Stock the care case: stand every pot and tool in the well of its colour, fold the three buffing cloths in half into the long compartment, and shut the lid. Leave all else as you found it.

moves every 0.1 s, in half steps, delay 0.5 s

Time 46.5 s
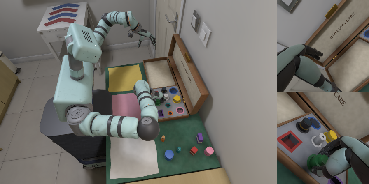C553 R517708383503600501599497513026t513519605i518558606m503557605e498642308 L503655456500600500401500487081t513510603i518411604m503410605e437637508

Rt500497500
hold
R498494500
R498480500
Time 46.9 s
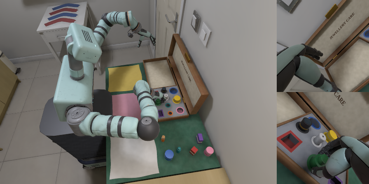C553 R517709383503600501599497513030t513517605i518560606m503560605e498642308 L503655456500600500401500487081t513510603i518411604m503410605e437638508

R498464498
R498448498
R501438494
R515448477
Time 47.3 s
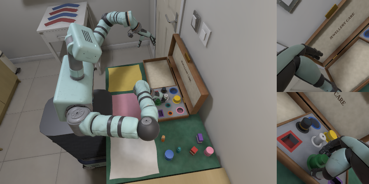C553 R517708383503600501599497513039t512514605i518565606m503565605e498642308 L503655456500600500401500487081t513510603i518411604m503410605e437638508

R532464456500502502500
R541480443500504502500
R543492440
R543496440498504500500
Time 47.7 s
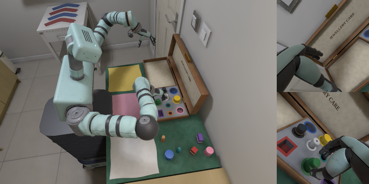C553 R517700383503600501599497513039t512514605i518565606m503565605e497638307 L503655456500600500401500487081t513510603i518411604m503410605e437637508

R545496440
R545496440500504502500
R544496438500504502500
R543496440500504500500
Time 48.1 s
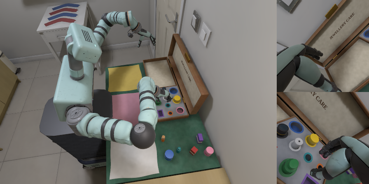C553 R525694374502600501599498511039t512514605i518565606m503565605e494634298 L503655456500600500401500487081t513510603i518411604m503410605e437638508

R545496442500504500500
R547496442498504500500
R547496442498504500500
R549498443500504500500
